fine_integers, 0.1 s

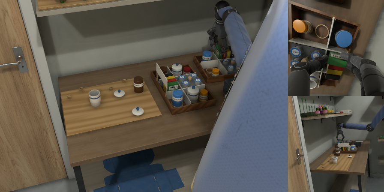R 602 -979 109, 0 -15 -99, 86 -50 8, 40, tips 0 -33 177, 15 21 176, -15 38 179. Base. Camera 2 521 1021, 48 -62 -63, -80 -60 -2
60224,-97884,10870,26123,14959,-1069,4013,0,-3317,17688,1517,2128,17612,-1517,3766,17878,0,0,0

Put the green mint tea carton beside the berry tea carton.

60322,-98044,10702,26093,15018,-1068,2484,0,-2268,17451,1517,2093,17603,-1517,2016,17487,-20,-9,0
